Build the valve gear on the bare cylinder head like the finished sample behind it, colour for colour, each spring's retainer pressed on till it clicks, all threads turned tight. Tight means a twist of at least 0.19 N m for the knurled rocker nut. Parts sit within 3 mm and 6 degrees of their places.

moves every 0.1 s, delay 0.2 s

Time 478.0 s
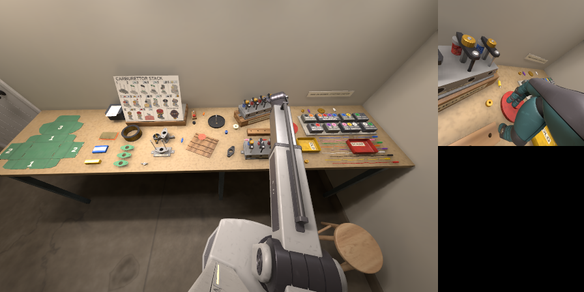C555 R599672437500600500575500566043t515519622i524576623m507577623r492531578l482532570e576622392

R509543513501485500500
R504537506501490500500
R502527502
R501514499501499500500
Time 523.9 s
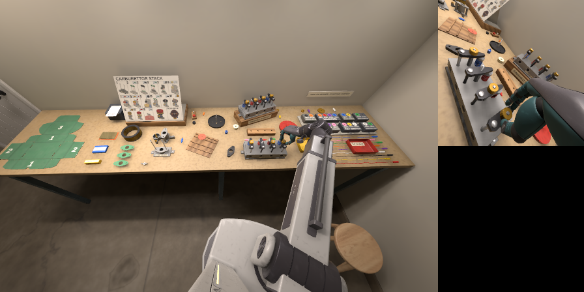C555 R600674387500600500450500587028t515526622i523569623m507569623r491532578l482533570e605623343

Rt500503500i500493499m500496500
R501501500500501500500t500505500i500491499m500495500
R501502500m500495500
R501502500500501500500t500499500i501500500m500495500
Rt500501500i500499500m500499500
R501501500500501500500t501512496i499493498m499495497r500499498l501499499
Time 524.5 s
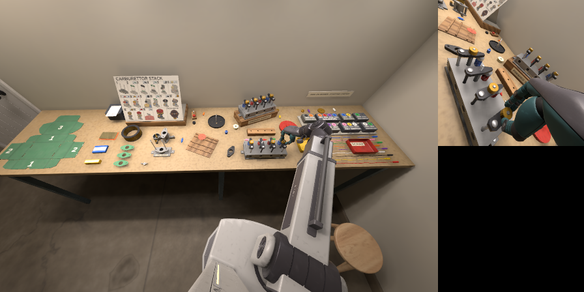C555 R600675387500600500451500587020t515529622i524564623m507565623r491532578l482533570e605624343

Rt502523492i498487497m499489495r500499496l501499496
R501500500500502500500m499488495
R501500500500509500500t503520493m500489496r500499496l502499496
R501500500500516500500r500499496l502500496
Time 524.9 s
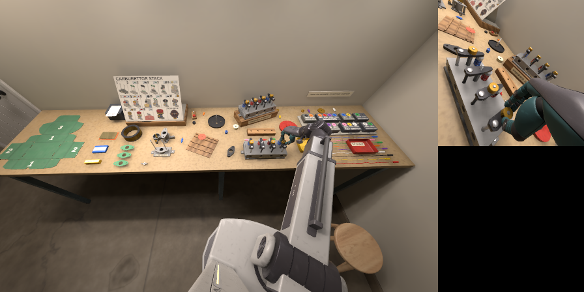C555 R601675387500600500452500588017t515531621i524563623m506564623r491531577l482532568e605624342

R501500500499519500500r500499496l501500496
R501501500499519500500t503522491i498488497m499488495r500499496l501499496
R501501500500519500500t504525489i497487496m499487494r500499496l500499496
R501500500500519500500t504528487i497485495m499486493r500499496
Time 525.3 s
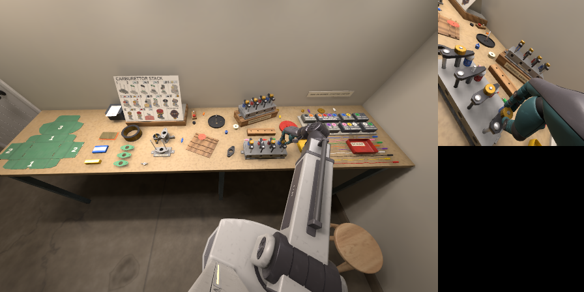C555 R601675387500600500471500596017t514531622i524562623m507563623r492530572l484531563e601624339

R501500500500519500500r500499496l500500498
R501501500500519500500t504524490i497486496m499487495r500500496l500501498
R501501500500519499500t503519493i497489497m499490496r500500496
R501500500500519499500t504520492i497488497m499489496r500500496
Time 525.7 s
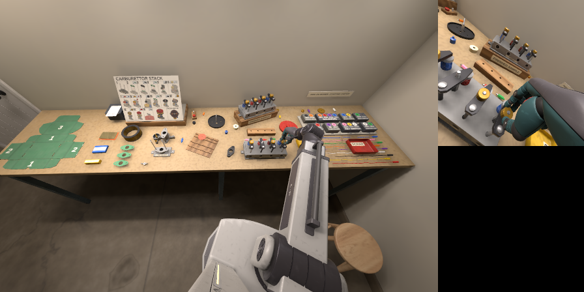C555 R601675387499600500499500600016t514531621i524562623m507563622r492529568l483530558e594624337

R501501500499519500500t505523490i498486496m499487494
R501501500499519500500t505526489i497484496m499485494
R502501500500520500500t506527488i497484495m500484493
R502501500500520500500
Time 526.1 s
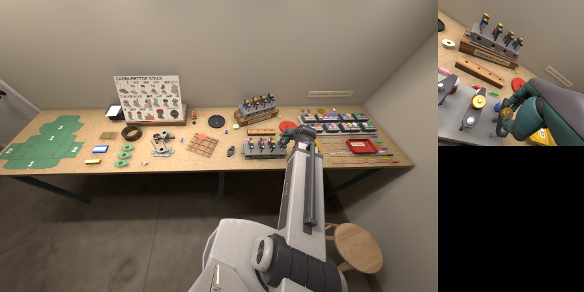C555 R600675387500600500528500596016t514532621i524562623m506564623r492529565l483531556e587624336

R502501500499519500500
R502501500499518500500
R502501500500514500500
R502501499500510500500t510527487
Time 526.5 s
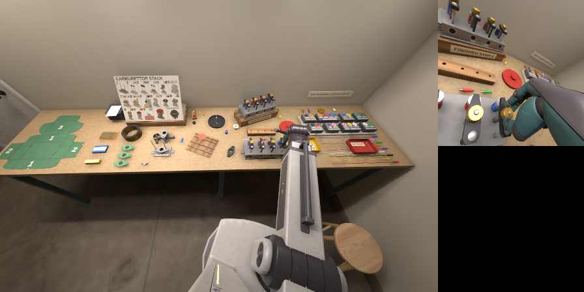C555 R600675387500600501554500584015t511532621i525561623m507563623r492528565l483531556e581624338

R502501499499507500500
R502501499499506500500t512527487
R502501499499507500500
R502501499499507500500
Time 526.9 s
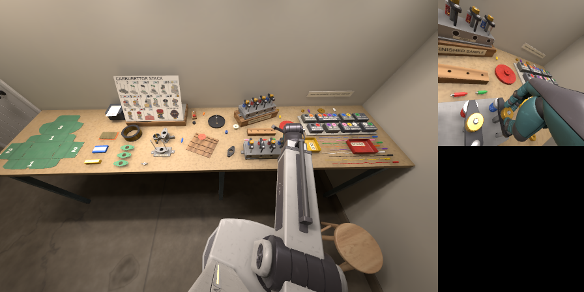C555 R601675387500600501567499574015t510532621i525561622m508563623r492528565l483531556e578624339

R502501499500507500500t513527487i496485495
R501500500500500500500
hold
hold
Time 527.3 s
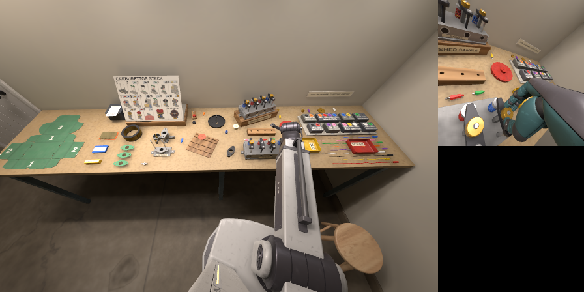C555 R601675387500600501574499567015t511532621i525561622m508563623r492528565l483531556e576624341

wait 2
R502500500t511525489i497486496m498486494
R502499499t505512496i499494498m499494497r500500499
Rt499500500i500501500m501500500r500500499
R503499499t500499500m501500500r499500500
Ri499500500m500501500r499500500
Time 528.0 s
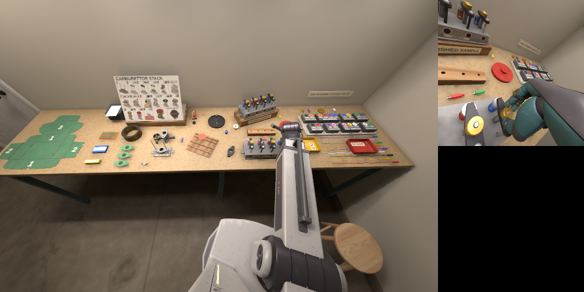C555 R600675387500600501572499569017t513531621i525562623m507564623r492529565l483531556e576624340

R502500500500499500500t500500499i499500500r500500499
R501500500t500499500i500501500m500502500r500500499
Rt500495500i500504500m500505500r500500502l500500502
Rt501496500i499506500m500503500r500500503l500499505
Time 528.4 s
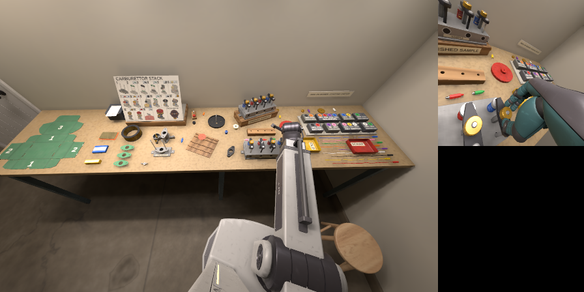C555 R601674386501600501572499570021t513529621i524564623m507565623r492528565l483531556e576623340

Rt502498500m499502500r500502509l499500506
Ri499502500l500501507
Ri500499500r500502506l500501507
Rr499501505l500501506
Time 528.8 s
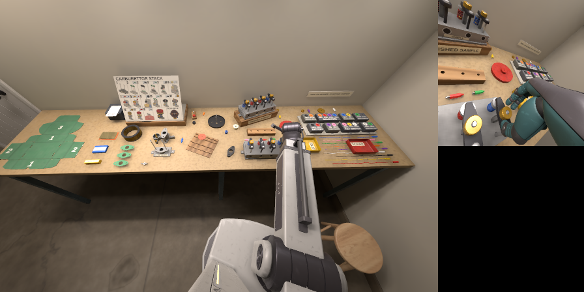C555 R601674386501600501572499570029t514525621i524570623m507569623r492529571l482531562e576623340

Rl500501505
hold
hold
Rt500502501i500496500m500496500l500500502
R500501501500501500500t500504501i500495500m500495500
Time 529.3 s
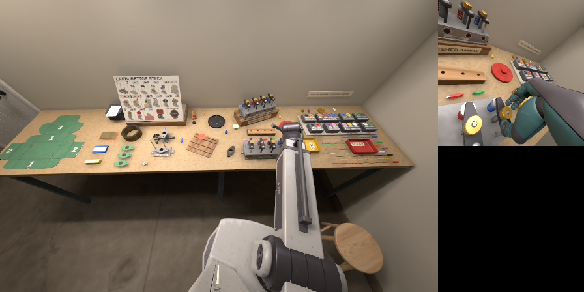C555 R601674386501600501572499570028t515525621i524569623m507569623r491531578l482532569e576623340

Rt500504500i500495500m500495500
R500501501500501501500t500505500i500494500m500495500r500500499
Rt500505500i500499500m500494500
R501500500500501500500t501505498i499497499m500497498
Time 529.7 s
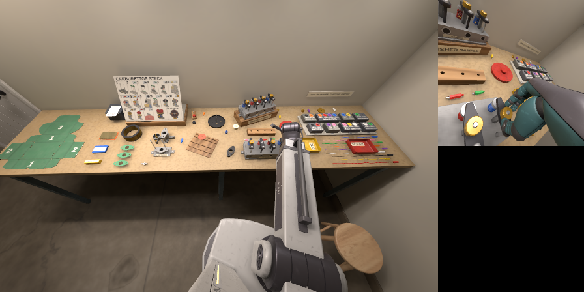C555 R601675387501600501572499569021t515529622i524565623m507564623r491531579l482532570e576624341

Rt502516494i498491498m499492496r500499496l501500498
R500501500500502500500t504526488i498485496m499486493l501499496
R500500500499509500500t504528487i498483495m499485493r501499496l502499496
R501500500499516500500t504528487m499484493r501499496l502499496
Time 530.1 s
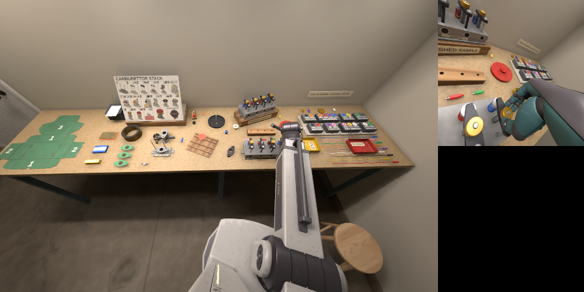C555 R600675387500600501573499568017t514531622i524563623m506563623r491531577l482532569e576624341

R501500501500518500500t504527488r500499496l502500496
R501500501500519500500r500499496l501499496
R501500500500519500500t505528487r500499496l501499496
R500500500499519500500r500499496l500500497
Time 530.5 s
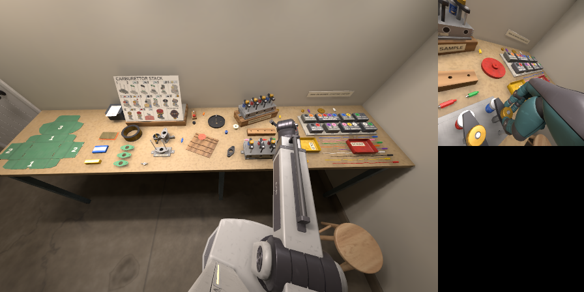C555 R600675387500600501585499552016t514532622i525562623m506563623r492530573l484531564e573624344

R501500500499519500500r500499496
R501500501499519500500r500499496l500500498
R501500501499519500500t506528487r500499496l500500498
R501500500500518500500
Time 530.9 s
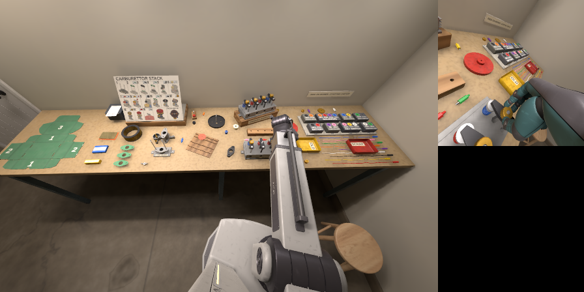C555 R600675386500600501598499522015t514532621i525562623m506562623r492528569l484530559e570624351

R501500500500519500500
R501500500499519500500t509528487i496484495r500501498l500501500
R501500500499519500500
R501500500500518500500t512528487r500501498
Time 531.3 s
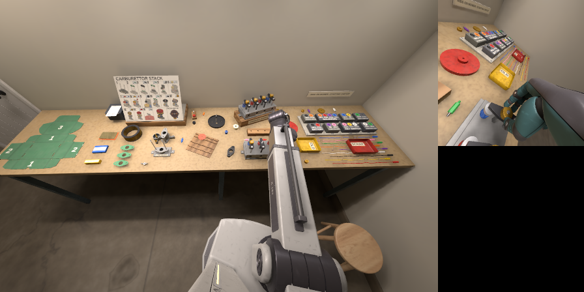C555 R600675387501600501600499493014t510532621i525562623m506562623r492528566l484530557e568624359

R501500500500514500500
R501500500499509501500t514528487r500501497
R501500500499507501500
R501500500500507500500t515528487
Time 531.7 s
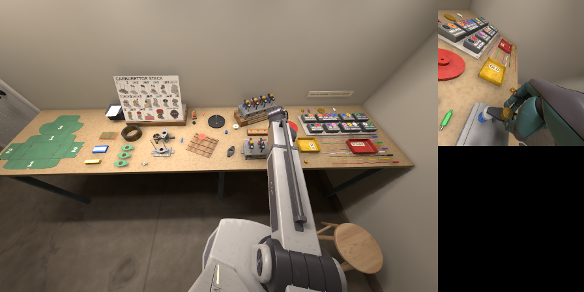C555 R600675387501600501596499472014t509532621i525561622m506562623r492528565l483531557e568624366

R501500500500507500500
R501500499500507500500
R501500499500507500500
R501500500500499500500t514529486i495485495
